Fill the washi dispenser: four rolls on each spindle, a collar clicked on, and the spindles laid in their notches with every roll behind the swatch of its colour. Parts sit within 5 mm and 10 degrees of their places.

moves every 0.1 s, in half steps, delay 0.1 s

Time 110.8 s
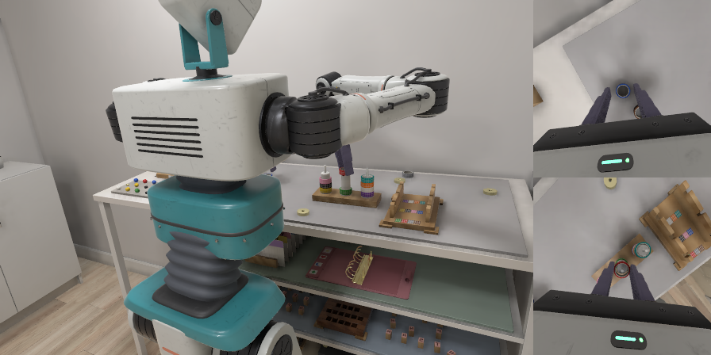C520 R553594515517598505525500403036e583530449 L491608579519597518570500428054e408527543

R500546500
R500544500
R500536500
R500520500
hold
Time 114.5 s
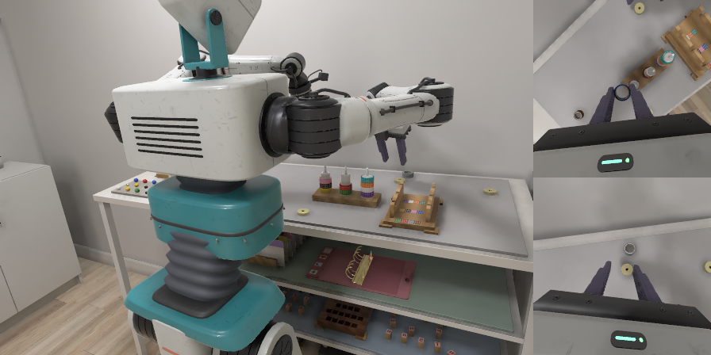C520 R602600548530588538575503434051e585536447 L534578527522597514551500414036e446509534

R556530543509478489500 L515572484
R540520531507486493500 L505554496
R519510516505492496500 L499528498
hold
hold
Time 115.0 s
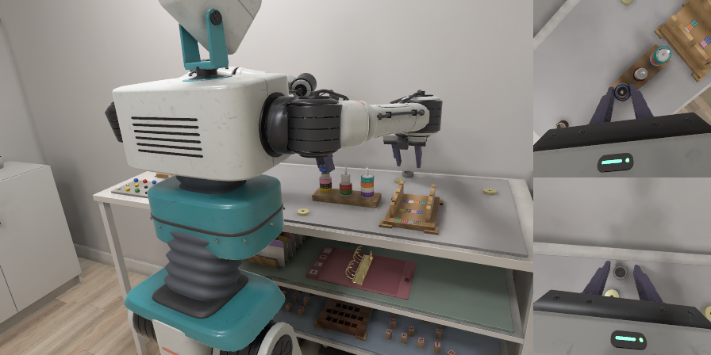C520 R615606557529582549586500449054e581542451 L539592522522597513549500413036e452516533

L500500500
hold
hold
hold
L500504500
L500508500
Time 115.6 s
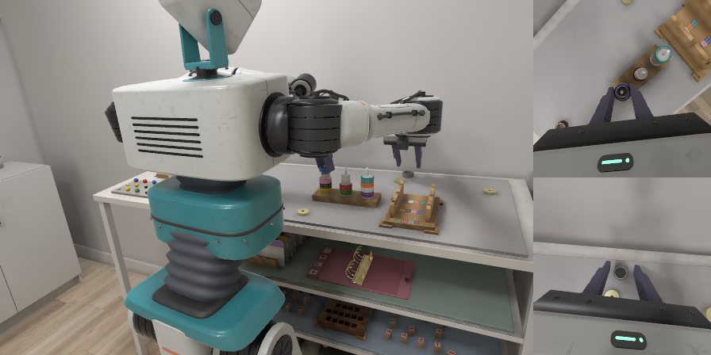C520 R615607557529582550586500449054e582542451 L539592522522597513549500413036e452516533

L500514500
L500520500
L500522500
L498520501
L498512501
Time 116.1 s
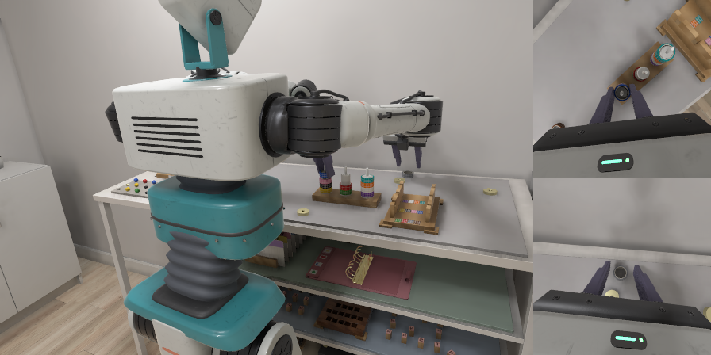C520 R615607557529582549586500449054e582542451 L539597522522597513549500413036e452519533

hold
hold
R500518500
R498534501500500500497
R498538501
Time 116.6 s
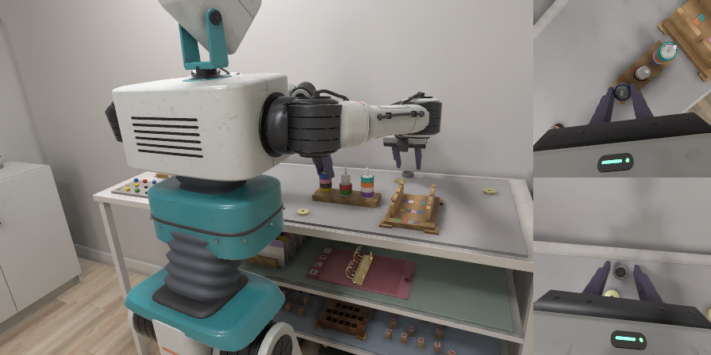C520 R615609557529582549586500449054e581543451 L539598522522597513549500413036e452519533

R500532500
R500518500
hold
hold
R500500500500500500483 L500500500500500500511
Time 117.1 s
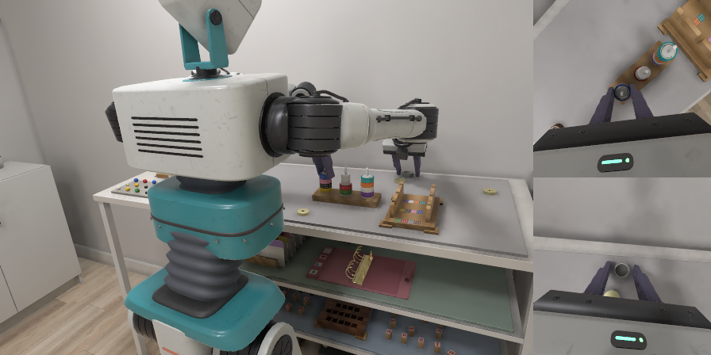C520 R615615557529582549586500449051e580546452 L539598522522597513549500413036e452519533

hold
hold
hold
hold
hold
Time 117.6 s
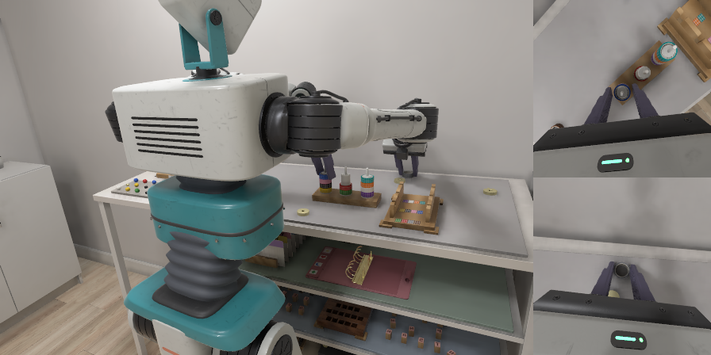C520 R615615557529582549586500449037e580546452 L539598522522597513549500413047e452519533

R493490497 L500486500
R482472489 L500460500
R467456475 L487442509500498500500
R447448462 L464436526498494501500
R434448457 L440456543497492502503
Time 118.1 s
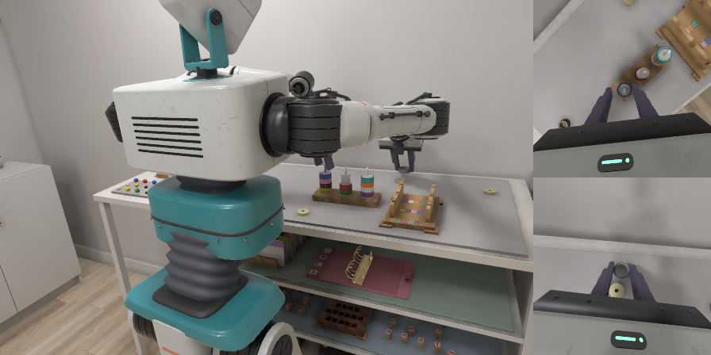C520 R610608554529582550586500449037e584543447 L537589523522597513550500414047e451516533

R429448453 L426490554497490502500e429488524
R428450451 L419520559498488504500
R428450451 L421536558498488504500
R428450451 L421544558498490504500
R429450453 L422544556498490504500
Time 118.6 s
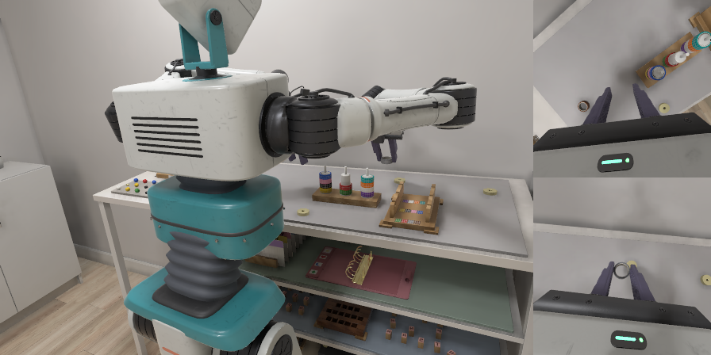C520 R590593540529581550586500449037e591535435 L516590539519597513559499419050e432514540

R428450451 L422544556498488504500
R428450451e501466492 L422544556498488504500
R428452451 L424544555498490504503
R426454450 L427542553498490504500e446514500
R422468448 L438536545500490503500
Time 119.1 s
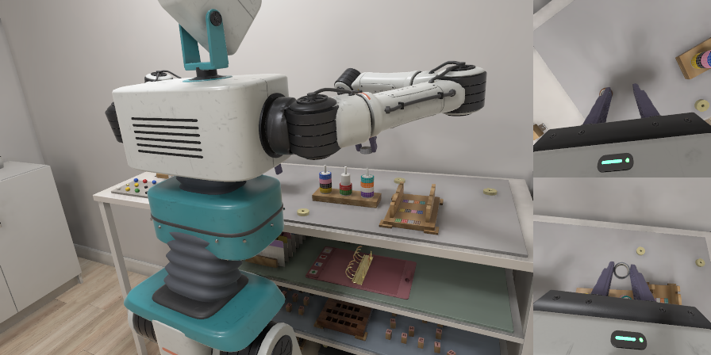C520 R570580527529581550586500449037e592527431 L494603554514598512567499425050e413521543

R420490447 L455526533500492503500
R434522457 L472516520
R461558474 L487508509
R481572487
R492558496
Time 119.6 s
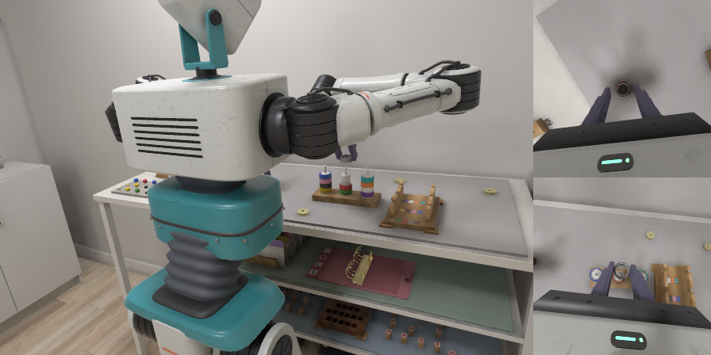C520 R554585516529582550586500449037e591527434 L486608561512598512570500429053e405524543

R497536500 L502498499
hold
hold
hold
hold
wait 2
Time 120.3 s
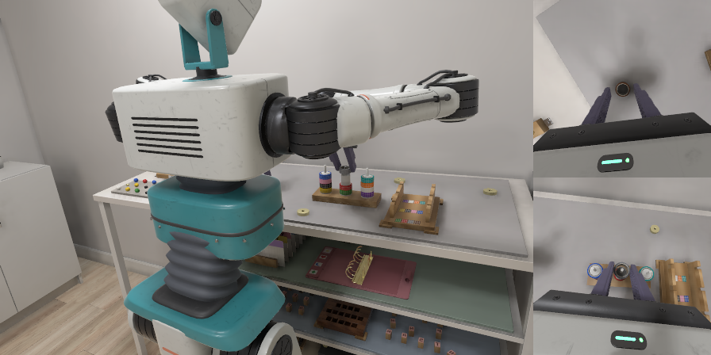C520 R553591516529582550586500449037e591531435 L486608561512598512570500429053e405524543

hold
R500504500
R502508499
R502516499
R500522500
R500528500
R500530500
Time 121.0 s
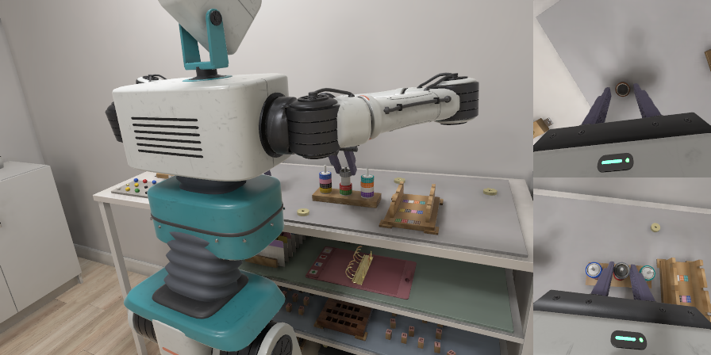C520 R553595516529582549586500449037e591533434 L486608561512598512570500429053e405524543

R500528500
R500522500
R500512500
hold
R500500500500500500497
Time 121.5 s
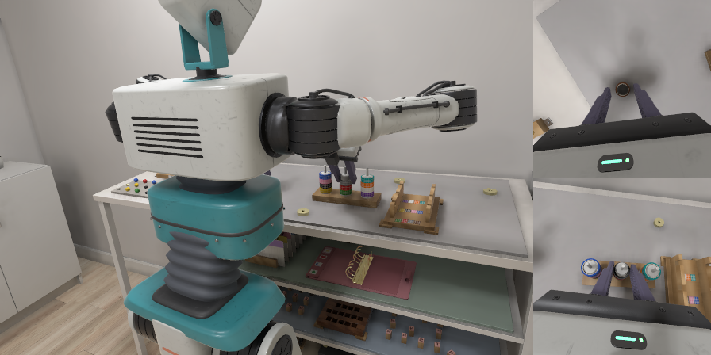C520 R553601516529582549586500449037e591536435 L486608561512598512570500429053e405524543

hold
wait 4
L500518500
L500534500
L500538500
L500532500
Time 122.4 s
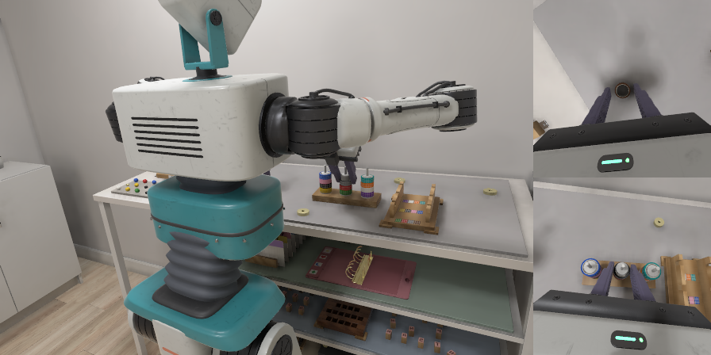C520 R553601516529582549586500449037e591536435 L486613561512599512570500429053e406525543

L500518500
hold
hold
R500500500500500500511 L500500500500500500481
hold
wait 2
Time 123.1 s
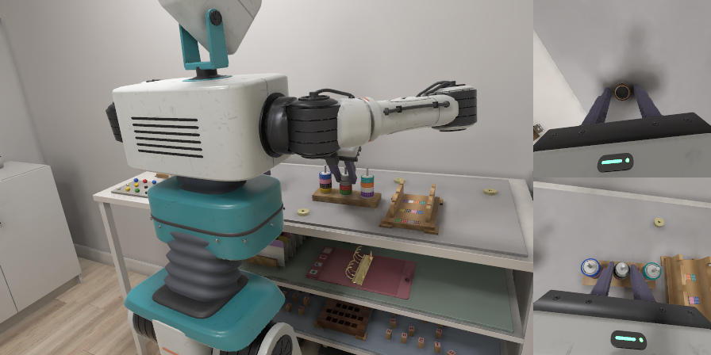C520 R553601516529582549586500449038e591536435 L486616561512599512570500429053e406527543

hold
hold
R500496500 L502496499
R500474500 L513480491500502500500
R502446499 L530462480500506500500
R513424498500502500500 L550452466500512500500
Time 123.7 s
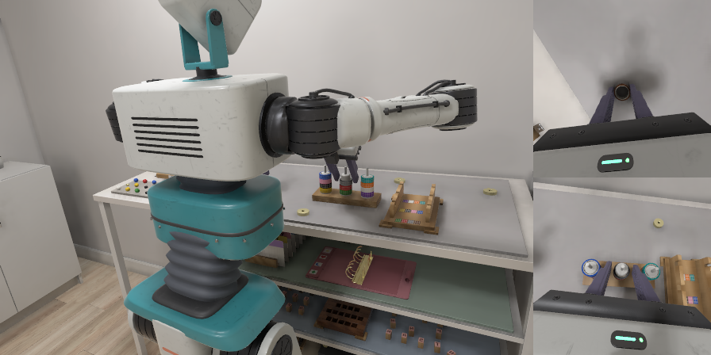C520 R553599516529582550586500449048e591535435 L487614560512598512570500428036e407527543

R530414498500504500500 L566448455500516500500
R558430498498508501500 L575448450500516500500e562470497
R584454496497512502500 L578448448500516500500
R597482494498514501500 L579450445500518500500
R601506493498514501500 L578450448499518498500
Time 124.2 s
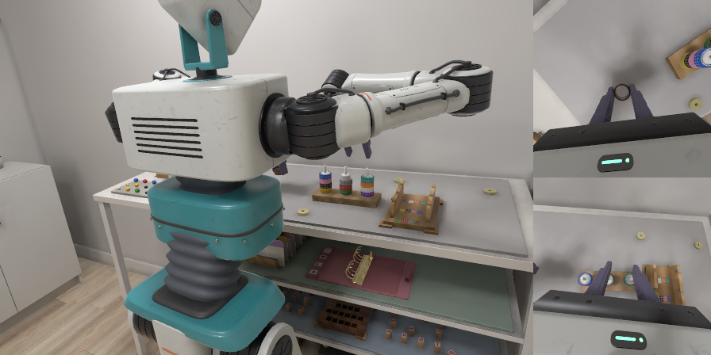C520 R565580515531583547583500444048e594526427 L505600548514598510559500419036e422520542

R602524495498514501500 L578450448499518498500
R602530495498514501503e507512465 L578450448500518500500
R601532493498514501500e504508472 L577452446500516500500
R599532493500514500500e504510475 L576452448500516500500
R599532493500514500500 L578454448500518500500
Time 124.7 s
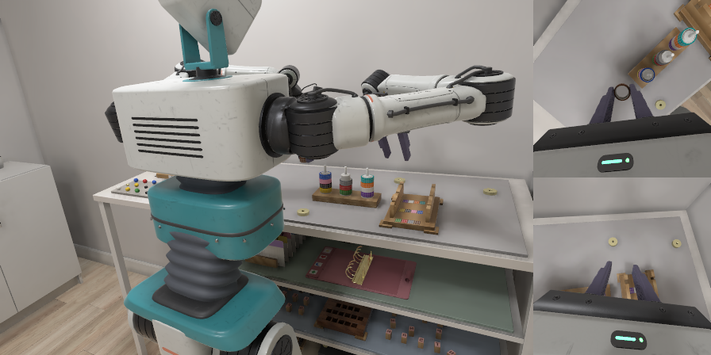C520 R594585513535584541575501434048e596529415 L526586533515599508545500410036e442514537

R600532494498514501500 L580458447500518497500
R601534493498516501500 L582474446500518497500
R599530493500514500500 L580498447500518500500
R599532493498514501500 L559538459500514500500
R600532494498514501503 L535570477500508497500
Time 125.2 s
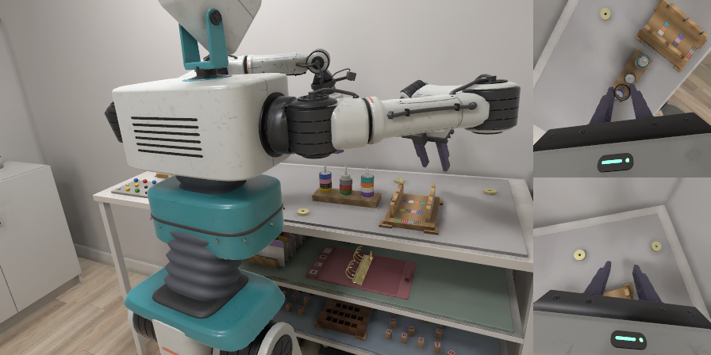C520 R622594511539585534565501424051e597533413 L548578518516599505528500404036e463513524

R596530497500514500500 L514570492
R596528497500514500500 L504552499
R594530493498514501500 L500528500500500500500
R588528495498512501500
R569522497499510498500
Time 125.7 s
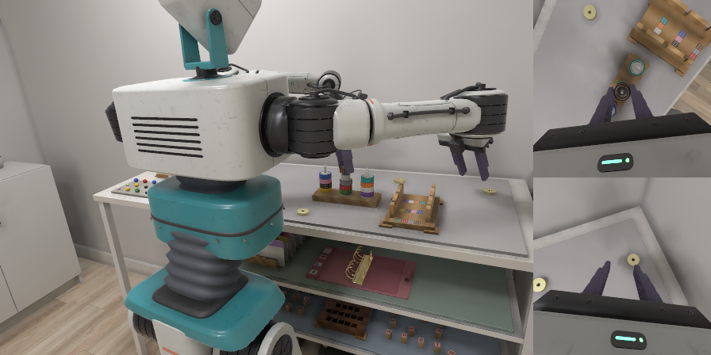C520 R649603509542587527554500416054e596537420 L553593514517598504525500403036e468521523

R546514499499508498500
R523506501
hold
R500498503502500499500
hold
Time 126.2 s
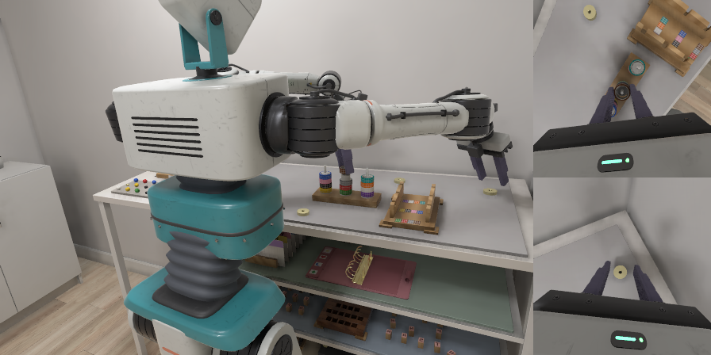C520 R660607508543587524549500413054e594539427 L553593514517598504525500403036e468521523

R500500500
hold
hold
L500504500
L500508500
L498514501
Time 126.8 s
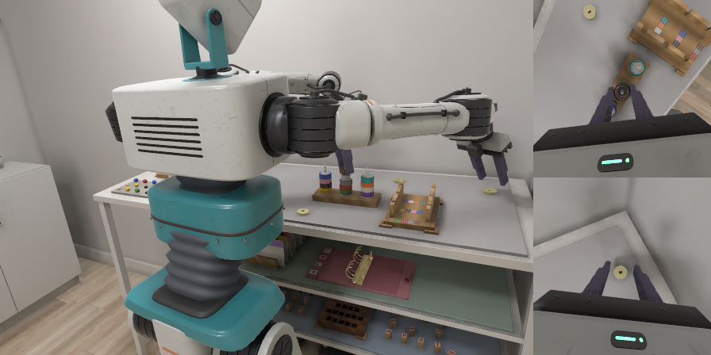C520 R660607508544587525549500413054e594539427 L553593514517598504525500403036e468521523

L497520500
L500522500
L500520500
L500512500
L500504500
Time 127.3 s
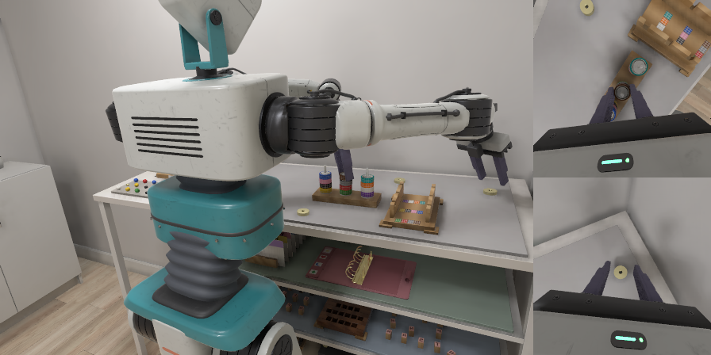C520 R660607508544587525549500413054e594539427 L553598514517599504525500403036e468524523

hold
hold
R500518500
R500536500500500500497
R500538503
R500532500
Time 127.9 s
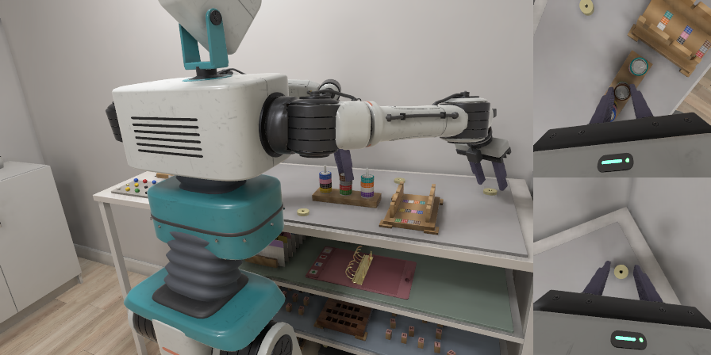C520 R660612508544587525549500413052e593541428 L553598514517598504525500403036e468524523

R500518500
hold
hold
R500500500500500500460 L500500500500500500512
R500500500500500500460
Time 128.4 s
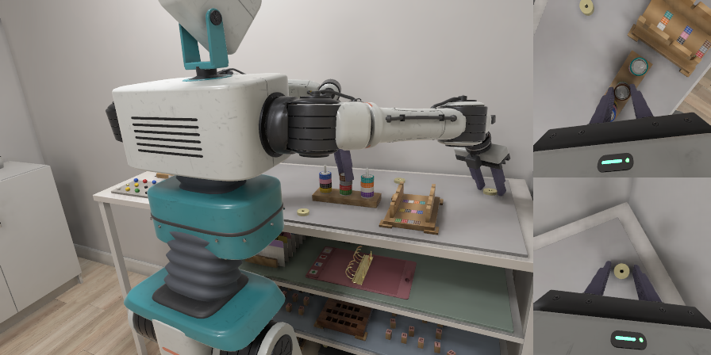C520 R660615508544587525549500413041e593543428 L553598514517598504525500403036e468524523

R500500500500500500465
hold
R497496500 L499496498
R483482500500496500500 L498476497e494478499
R463464500500490500500 L489458495502498499500
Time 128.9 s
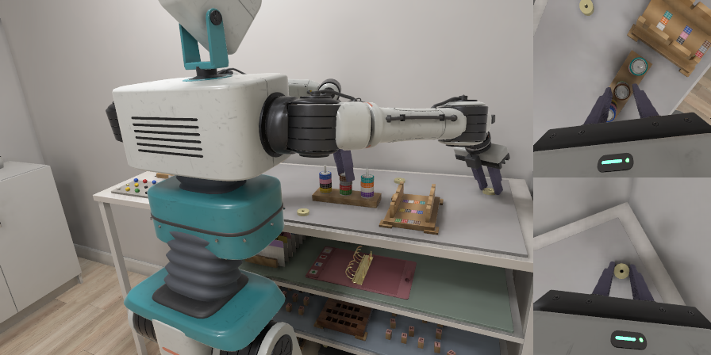C520 R660614508544587525549500413034e593542428 L553598514517598504525500403048e468524523

R437456499500484500500 L460462479502490496500
R414454501500480500500 L430480462502484496503
R402456502498476501500e510472453 L417498457502482496500
R400458501500476503500 L414510453501482494505
R400460498500476503500 L415522455501482494500
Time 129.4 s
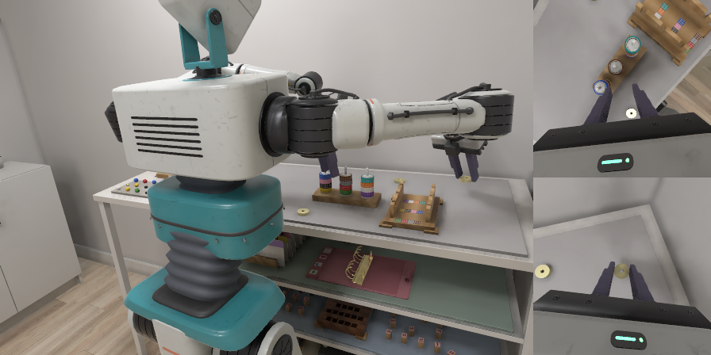C520 R639602509539586532564499423034e596536415 L538591506520598509536501407048e457514529

R398460500498474501500 L419530457500482497500
R400458501498474501500 L430546462500486497500
R400458501500476503500 L446560470500488497500
R400460501500476503500 L469556481
R400460501500476500500 L487542492
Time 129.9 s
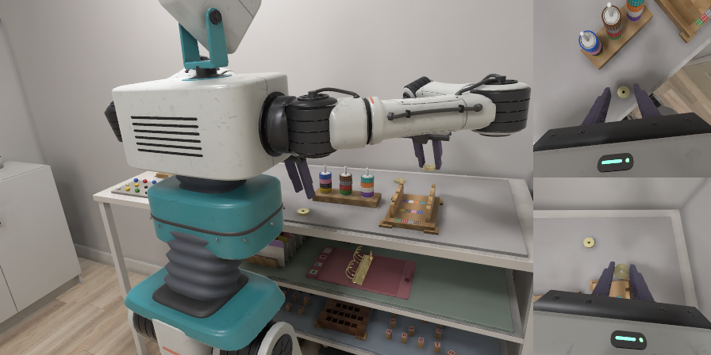C520 R608590509529586541582500442034e597532406 L519605496523596513549500413053e449514534

R400460501500476500500 L496524498
R397460501500474503500e500480503
R396464499500474503500
R396472499498474501500
R401494500498476501500
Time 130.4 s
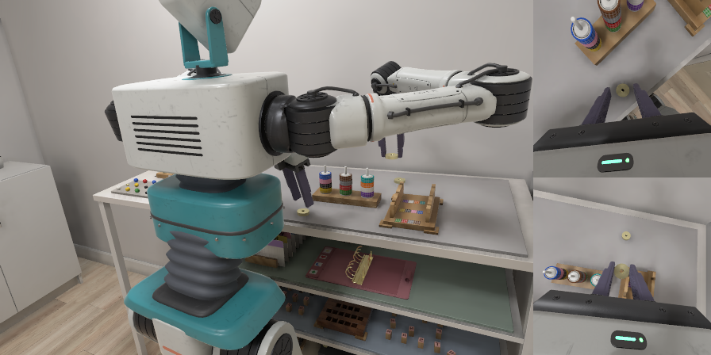C520 R582580509520586546592500461034e597528407 L518608496523597513549500413053e450516534

R414514501500480500500
R448534500500488500500
R483540500
R497526500501498502500
hold
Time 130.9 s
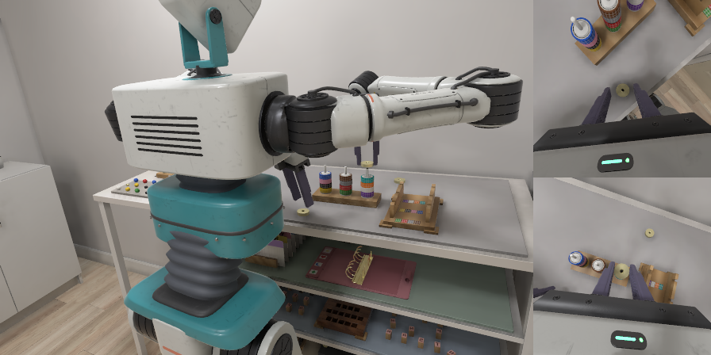C520 R567586509514586548596500473034e597530412 L518608496523597513549500413053e450516534

R500502500
hold
hold
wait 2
R502502499
R503504500
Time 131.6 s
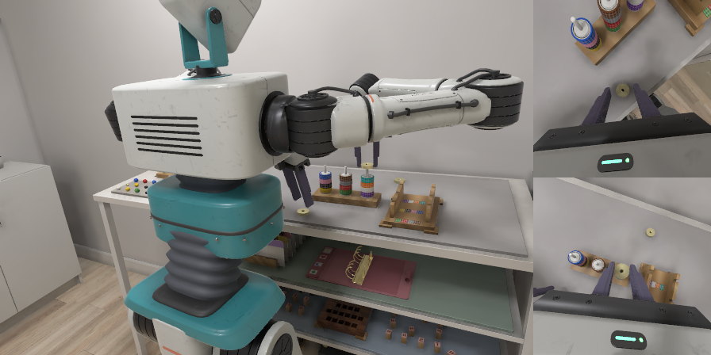C520 R567587509514586548596500473034e597530412 L518608496523597513549500413053e450516534

R500506500
R500508500
R500512500
R500512500
hold
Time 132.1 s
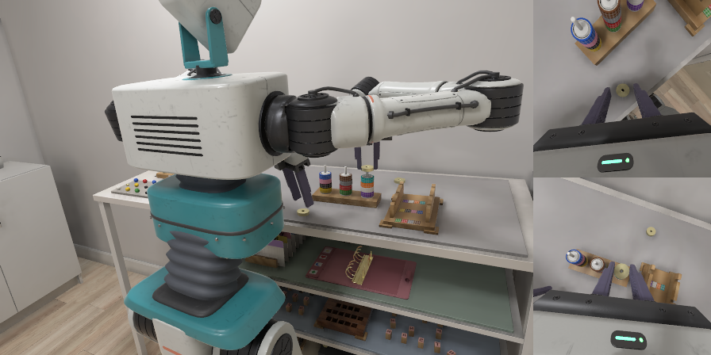C520 R567589509514586548596500473034e597531412 L518608496523597513549500413053e450516534

R500502500
hold
hold
R500512500
R500522500
R500526500
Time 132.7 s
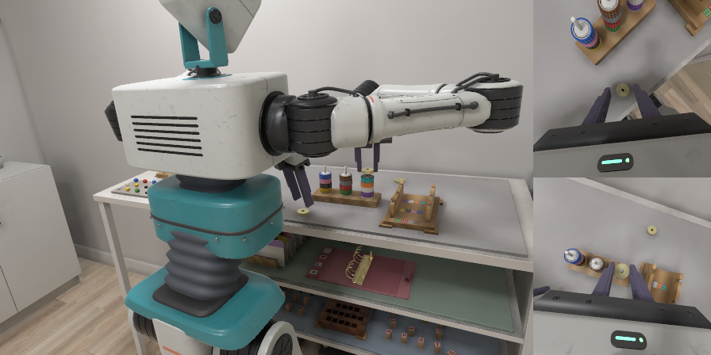C520 R567592509514586548596500473034e597532412 L518608496523597513549500413053e450516534

R500524500
R500528497
R500536497
R500538497
R500534497
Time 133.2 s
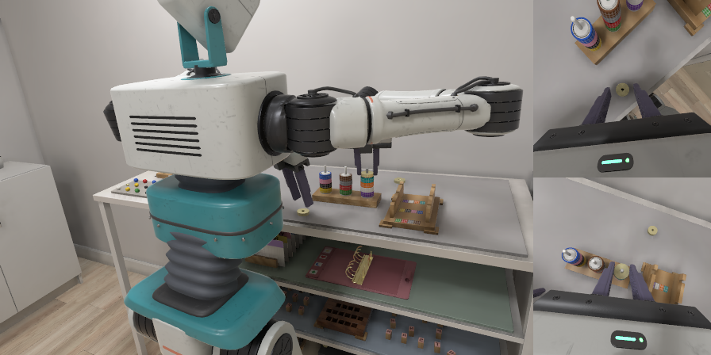C520 R567594509515585551596500473035e597533411 L518607495523596513549500413053e450516534

R502518496
R500502497e499488506 Le499500498
R500490497
R500482497
R500484500
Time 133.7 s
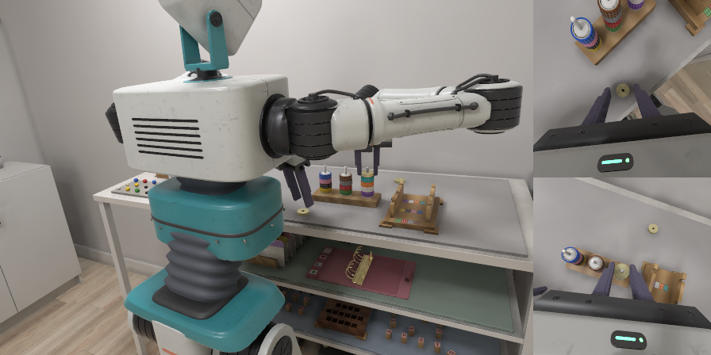C520 R567593509514586548596500473034e597532412 L518608496523597512549500413053e450516534

hold
hold
hold
hold
R500506500 L500518500
R500512500 L500536500
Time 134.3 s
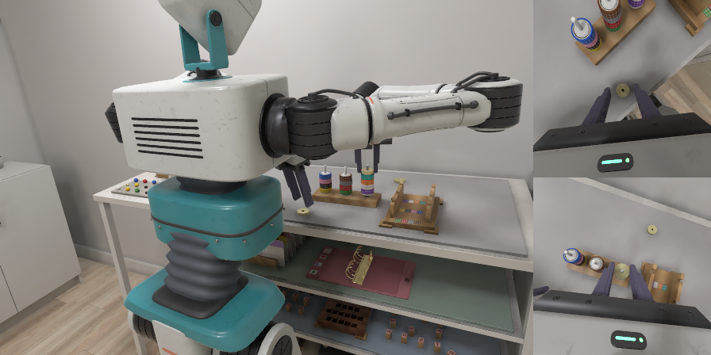C520 R567592509514586549596500473034e597531412 L518608496523597513549500413053e450516534

R500512500 L500538500
R500506500 L501532502
L500518500
R500502500
hold
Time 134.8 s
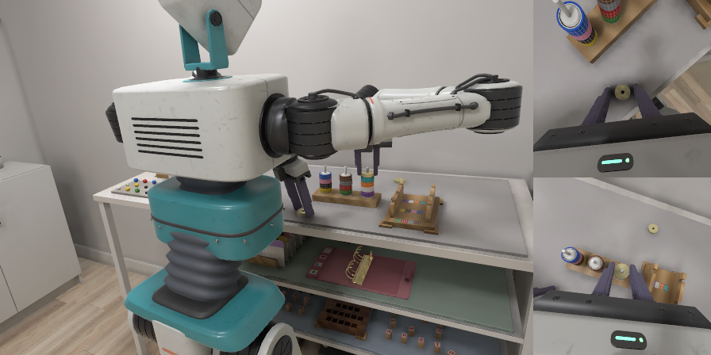C520 R567594509514586548596500473034e597532412 L518616496523597513549500413053e452521534

R500500500500500500514 L500500500500498500460
L501500502500498500460
L500500500500500500460
hold
L500500500
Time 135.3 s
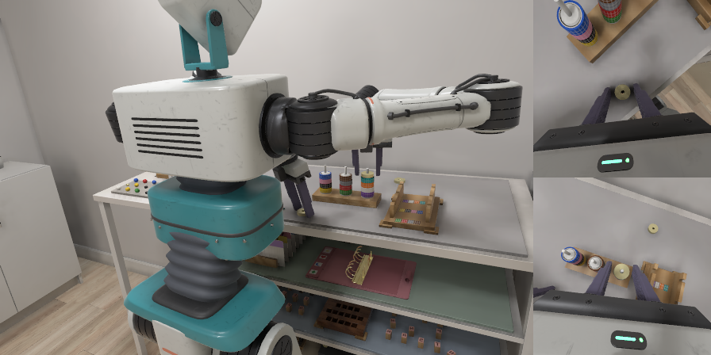C520 R567594509514586548596500473048e597532412 L518616496523597513549500413048e452521534

L501500502500500500463
R500496500 L501496502
R500476500 L506476508
R506456505498500501500 L515452517
R527460527496506501500 L526434533
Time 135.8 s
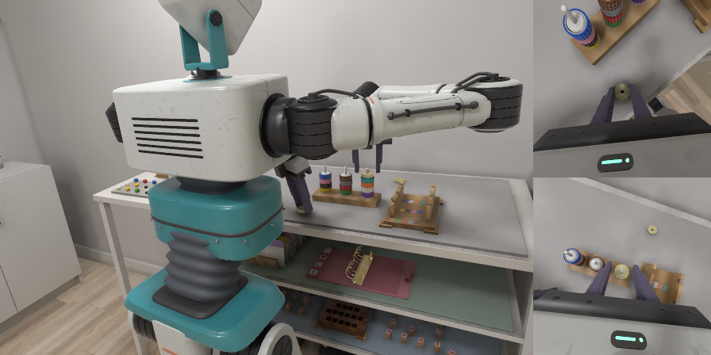C520 R568590509514586548596500473048e597531412 L519612497523597513549500413034e451519534

R548478549494510502503 L537424547
R559508561492512503500 L542422554
R563530563492512503500 L543422555
R563544563492512503500 L543420555
R562548561492514503500 L543426555
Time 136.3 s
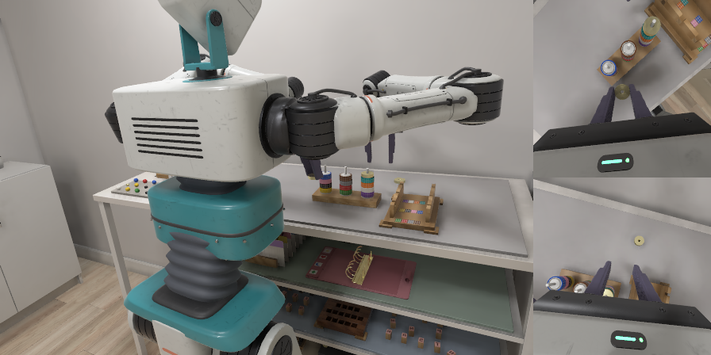C520 R582590523515590541593501464051e595530422 L530591510522597512549500413034e448512533

R562550561494514502500 L543452555
R562548561494512502500 L539484551
R558546559494512502500 L525516531e515510497
R554544554494512502503 L510536510
R543534543496510501500 L501526502
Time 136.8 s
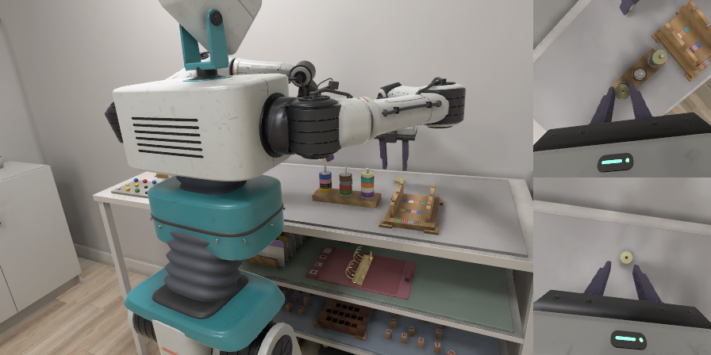C520 R599603540516593532588501453051e588535441 L539585522522597512549500413034e451511532

R530524530497506500500
R516512515 L499500498
hold
hold
hold
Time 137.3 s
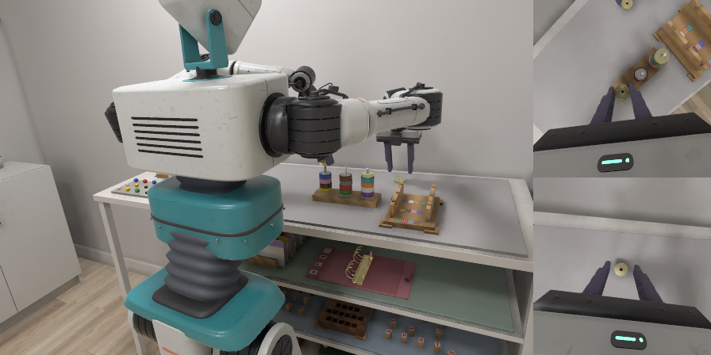C520 R604607545517594529586500449054e582538451 L539587522523597513549500413034e451512532

hold
L500504500
L499506498
L499508498
L500508500
L500510500
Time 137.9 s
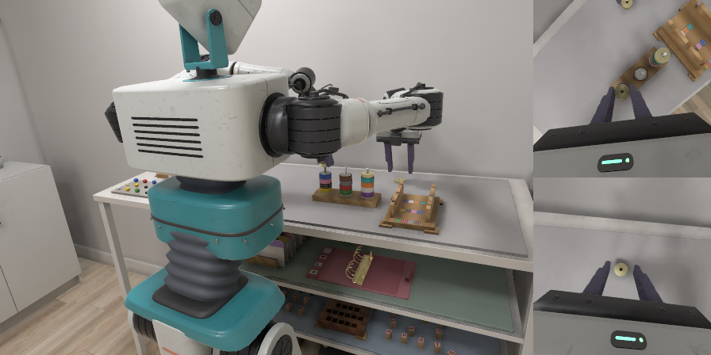C520 R604607545517594529586500449054e582538451 L539588522523597513549500413034e451513532

L500512500
hold
hold
hold
L500512500
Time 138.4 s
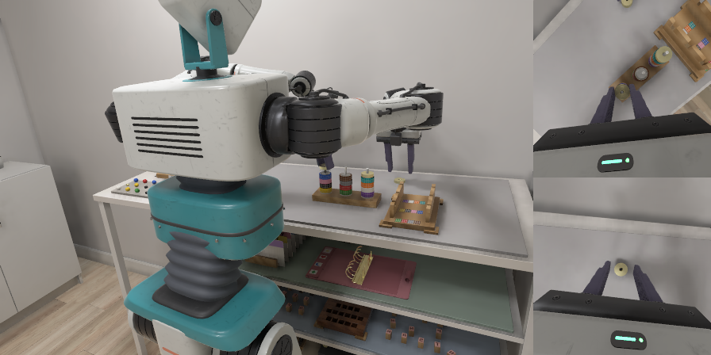C520 R604607545517594529586500449054e582538451 L539590522523597513549500413034e452514532

L500524500
L500528500
L500524500
L499532498
L499542498
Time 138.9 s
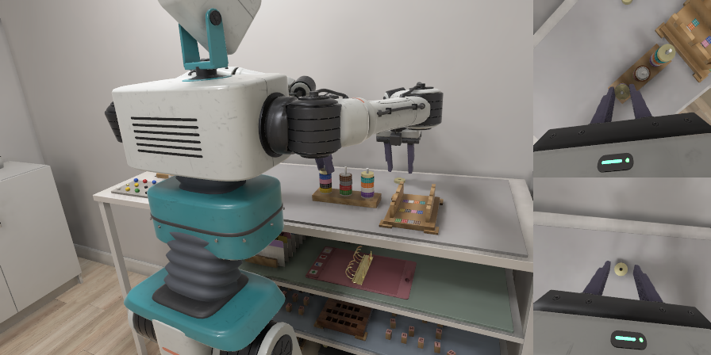C520 R604607545517594530586500449054e582538451 L539594522524596513549500413034e452516533

L497544500
L497536500
L497520500
R502504503 L497502500
L497490500
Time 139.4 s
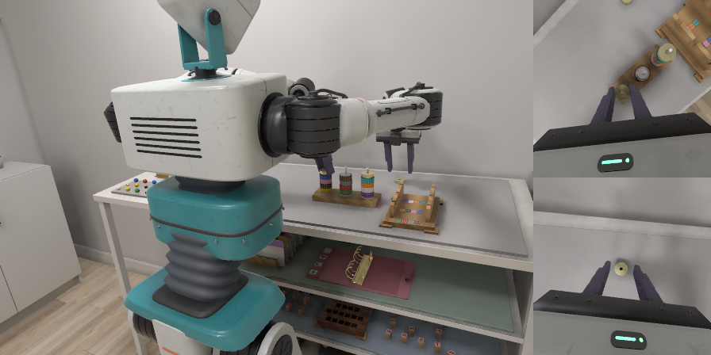C520 R604607545517594530586500449054e582538451 L539595522524596514549500413033e452516533

L497480500
L500482500
hold
hold
hold
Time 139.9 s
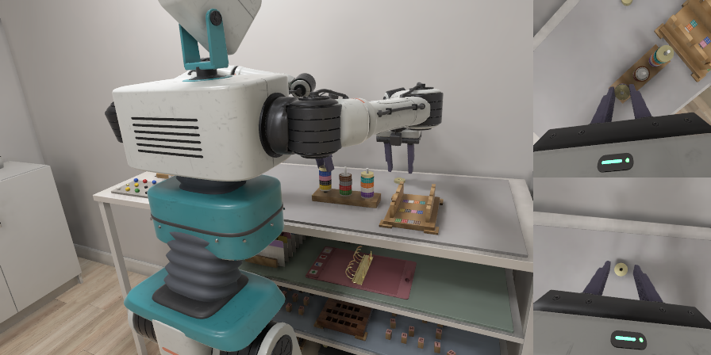C520 R604607545517594529586500449054e582538451 L539592522523597513549500413033e452515533

hold
R500518500 L500506500
R500536500500500500497 L500510500
R500540500 L500510500
R499532498 L500506500
R499518498
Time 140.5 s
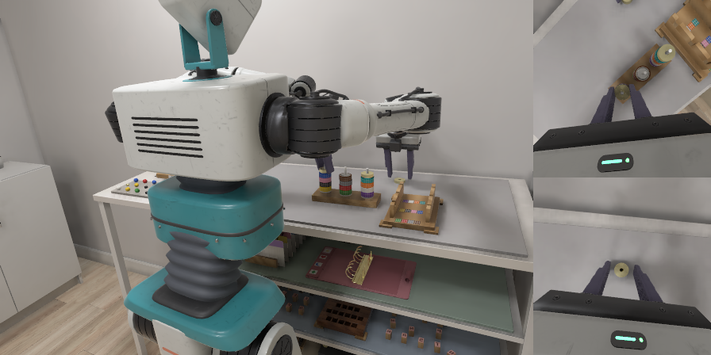C520 R604613545517594529586500449054e581541451 L539594522523597513549500413033e452516533

hold
L500500500
R500500500500500500460 L500500500500500500515
R500500500500500500460
R500500500500500500466
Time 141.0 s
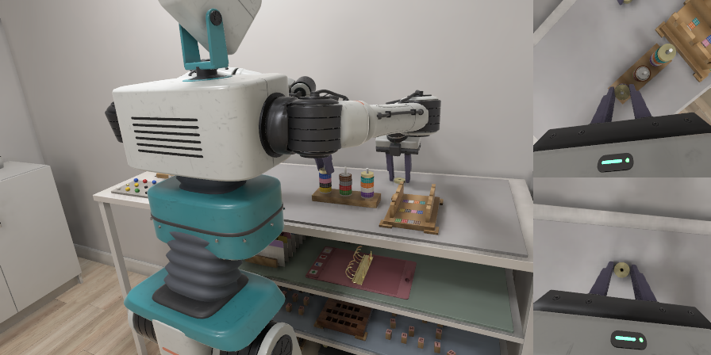C520 R604615545517594530586500449034e581542451 L539594522523597513549500413033e452516533

L500500500
R499496498 L500496500
R490480493 L498476501
R477462485 L494454505
R454450474 L470450524500496500500
